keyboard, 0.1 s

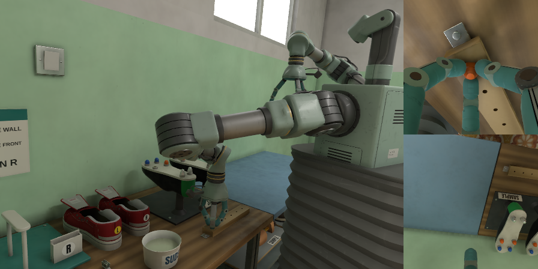R 372 40 1130, 0 100 0, -86 0 -51, 142, tips 0 -82 147, 71 41 147, -71 41 147. L 65 449 854, 0 100 -1, -82 1 57, 12, tips 0 14 146, 12 -7 146, -11 -6 146. Base. Camera 483, 1 17 99, 100 -6 0

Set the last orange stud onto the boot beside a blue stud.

L> r5 x12
